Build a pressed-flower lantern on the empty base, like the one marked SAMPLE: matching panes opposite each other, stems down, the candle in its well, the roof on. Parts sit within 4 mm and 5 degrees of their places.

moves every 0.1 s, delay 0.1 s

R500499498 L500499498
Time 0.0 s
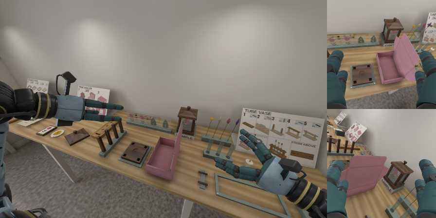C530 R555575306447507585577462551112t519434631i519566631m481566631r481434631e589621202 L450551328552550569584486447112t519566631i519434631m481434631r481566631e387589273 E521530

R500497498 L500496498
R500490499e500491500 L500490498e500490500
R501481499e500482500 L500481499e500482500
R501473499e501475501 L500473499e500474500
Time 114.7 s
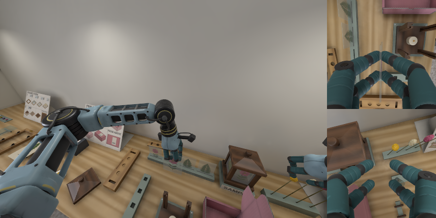C530 R619598298527588538582500443023t519481631i519520631m481520631r481480631e623569206 L513603314521598494465502406000t519505630i519493630m481493630r481505630e425556315 E521530

L508501440
L505506456
L503510473e508499502
L501508486e505499501
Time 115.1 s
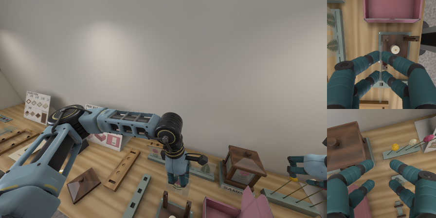C530 R619598298527588538582500443023t519481631i519520631m481520631r481480631e623569206 L515605297521598493465501406000t519505630i519493630m481493630r481505630e428556316 E521530

hold
hold
L498500499
hold
hold
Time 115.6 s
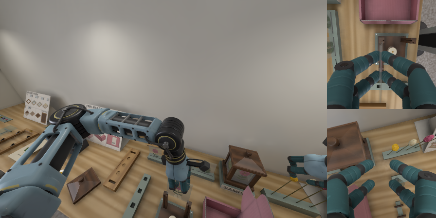C530 R619598298527588538582500443023t519481631i519520631m481520631r481480631e623569206 L515606295521597492464500407000t519505630i519493630m481493630r481505630e429555316 E521530

L498500499501500499500
L498501498502501499500
L498504498502501499500
L499505498
L499506499
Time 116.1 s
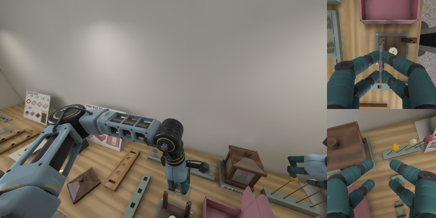C530 R619598298527588538582500443023t519481631i519520631m481520631r481480631e623569206 L515607295522597494464502407000t519505630i519493630m481493630r481505630e428556316 E521530

L499506499
L498507500
L498507499
hold
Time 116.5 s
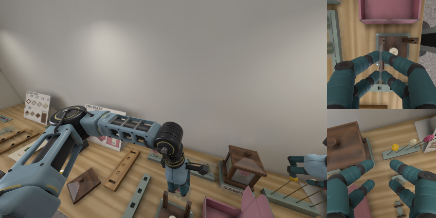C530 R619598298527588538582500443023t519481631i519520631m481520631r481480631e623569206 L515610295522597494464502407000t519505630i519493630m481493630r481505630e428557316 E521530

L499502499i500539468r500465471
hold
hold
hold
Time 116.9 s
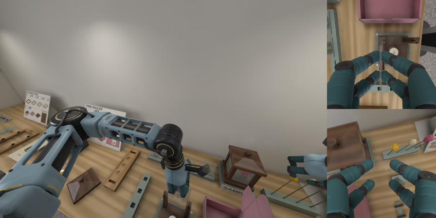C530 R619598298527588538582500443023t519481631i519520631m481520631r481480631e623569206 L515611295522597494464502407000t519505630i519493630m481493630r481505630e428557316 E521530

L499508499
L499517499
L499527499
L498533499
L498537499
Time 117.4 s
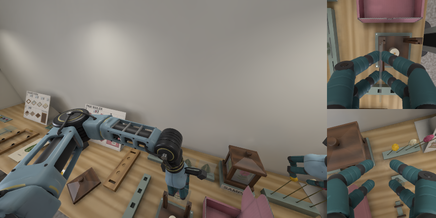C530 R619598298527588538582500443023t519481631i519520631m481520631r481480631e623569206 L515618295522597494464502407000t519505630i519493630m481493630r481505630e429561316 E521530

L498538499
L499537499
L499535499
L498530499
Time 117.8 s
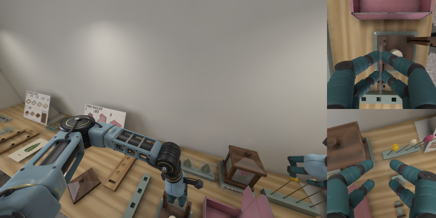C530 R619598298527588538582500443023t519481631i519520631m481520631r481480631e623569206 L515632295522597494464502407000t519505630i519493630m481493630r481505630e429568316 E521530

L498523499
L498517499
L499513499
L499508499
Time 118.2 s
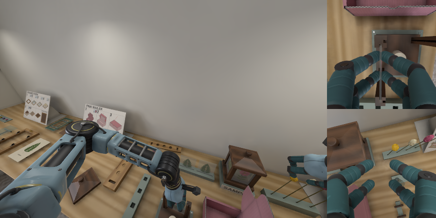C530 R619598298527588538582500443023t519481631i519520631m481520631r481480631e623569206 L515641295522597494464502407000t519505630i519493630m481493630r481505630e430572316 E521530

hold
hold
hold
Lt500480488i500532478m500530480r500472481
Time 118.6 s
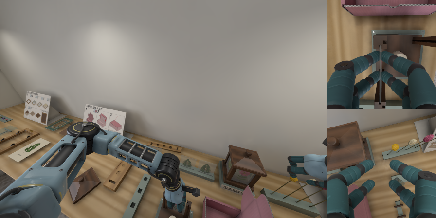C530 R619598299527588538582500443023t519481631i519520631m481520631r481480631e623569206 L515642295522597494464503407000t519505630i519493630m481493630r481505630e430572316 E521530

Lt500493497i500512495m500511495r500490495
Lt500501500i500499500m500499500r500501500
Lt500503500i500497500m500497500r500503500
Lt500505500i500495500m500495500r500504500
Lt500507500i500495500m500494500r500507500
Lt500506501r500506501
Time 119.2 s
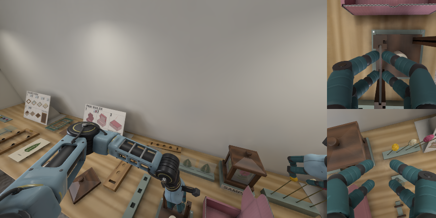C530 R619598298527588538582500443023t519481631i519520631m481520631r481480631e623569206 L515642295522597494464502407005t519509630i519488631m481488630r481509630e430572316 E521530

Li500498500m500498501
L499498499t500506501i500495500m500495501r500506501
L499489499m500496500
L499479500500499500500r500504500e500488501
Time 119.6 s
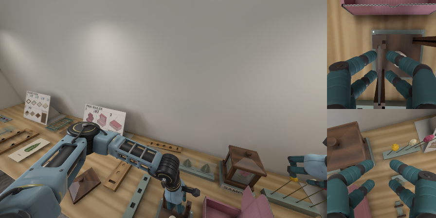C530 R619598298527588538582500443023t519481631i519520631m481520631r481480631e623569206 L515642295522597494464502407017t519517631i519484631m481483631r481516631e430572316 E521530

L497470505500495500500e494482501
L494468510500489500500m500499500
L491477516500480500500r500501500
L489488521500471500500
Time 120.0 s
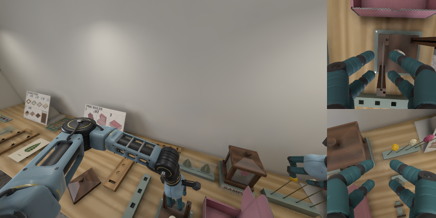C530 R619598298527588538582500443023t519481631i519520631m481520631r481480631e623569206 L514632298523597496472502404021t519519631i519481631m481481631r481519631e427566316 E521530

L488497525500466500500
L487500526500465500500
L486501527500465500500
L487501527500464500500
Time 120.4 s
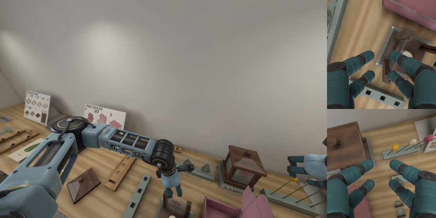C530 R619598298527588538582500443023t519481631i519520631m481520631r481480631e623569206 L510630307522597505513502401021t519519631i519481631m481481631r481519631e422566314 E521530

L487500527500464500500
L487500527500465500500
L487500527500465500500
L487501527500465500500
